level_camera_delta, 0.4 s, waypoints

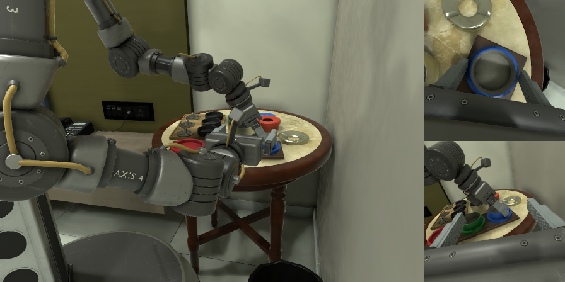R 72 262 678, 38 0 92, 92 0 -38, 110. L 133 343 844, 49 87 5, 11 0 -99, 90. Base. Camera 532, -1 38 92, 100 4 0

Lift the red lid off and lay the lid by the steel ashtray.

R500500500500500500500 L506451528500494500510 B500500500
